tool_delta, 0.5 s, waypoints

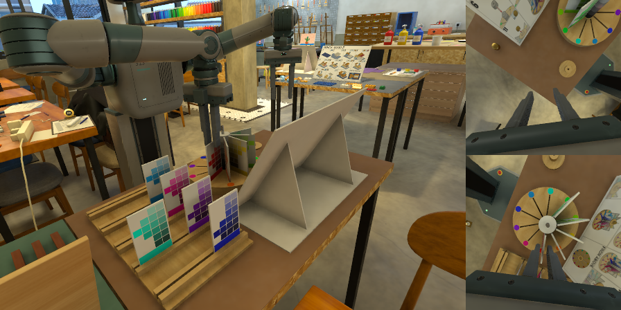R -76 291 712, 0 100 0, 89 0 -45, 18. L 173 242 1019, 0 100 0, -100 0 0, 52. Base. Camera 431, -2 43 90, 100 6 0

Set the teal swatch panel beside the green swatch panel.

R404513456500500511500 L500500500 B500500500
